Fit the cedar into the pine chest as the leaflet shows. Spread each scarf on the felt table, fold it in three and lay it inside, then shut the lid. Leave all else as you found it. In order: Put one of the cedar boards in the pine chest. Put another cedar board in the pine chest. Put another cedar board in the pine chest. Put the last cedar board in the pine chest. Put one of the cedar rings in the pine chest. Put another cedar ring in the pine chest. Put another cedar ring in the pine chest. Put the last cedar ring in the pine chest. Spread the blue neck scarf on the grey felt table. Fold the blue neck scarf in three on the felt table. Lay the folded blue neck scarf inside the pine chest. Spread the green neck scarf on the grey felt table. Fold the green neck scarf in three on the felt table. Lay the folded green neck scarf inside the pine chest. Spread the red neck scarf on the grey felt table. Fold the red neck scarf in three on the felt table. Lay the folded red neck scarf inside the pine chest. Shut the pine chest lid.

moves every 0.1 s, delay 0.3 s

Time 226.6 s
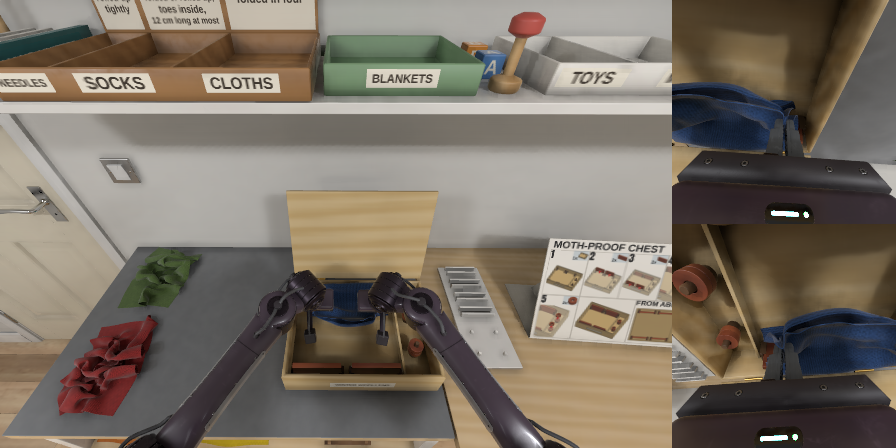C542 R528677354500593538400500501004e572625255 L485677354501593537400500501003e437626257 E500542

R500512484497500500500e503500497 L500513484497500501500
R500513484497500500500e502501495 L499513484
R499513484497500500500e501502494 L499513483498500500500
R499512484e501502494 L499512483497501500500
R500512484498500499500 L500512484497501500500
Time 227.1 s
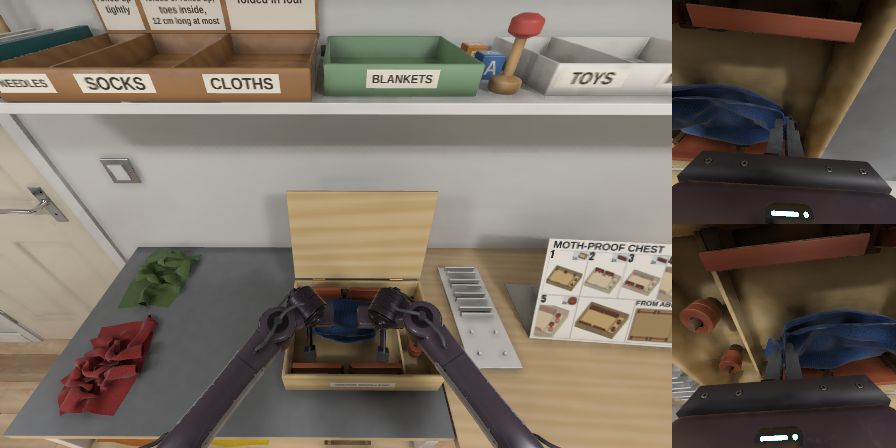C542 R528685345500595532400500501004e573626252 L485685346500595532400500501003e436627252 E500542

R500511486498499500500 L500511486498500500500
R500510487498500500500 L500510488
R500509488 L500509489499500500500
R500508490499500500500 L499508489499500500500
R500507492 L499506491499500500500
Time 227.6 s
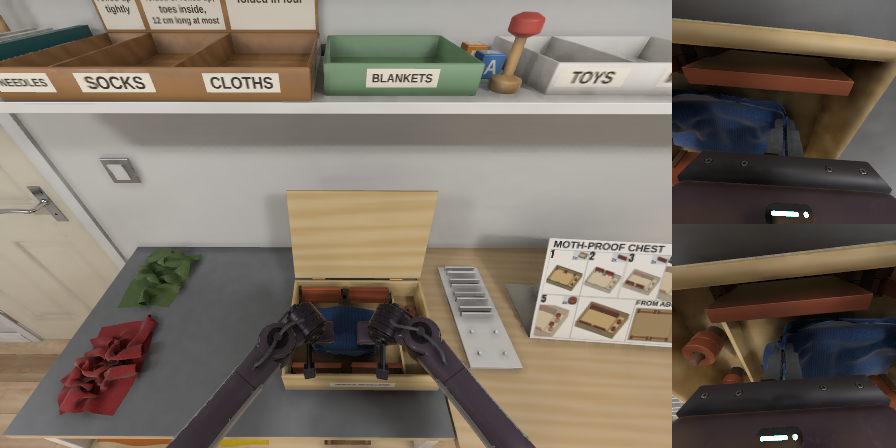C542 R527692338500596528400500501004e574627248 L485692338500596528400500501003e435628248 E500542

R499505493 L500504494
L500503497
R500501498 L499501498
hold
hold
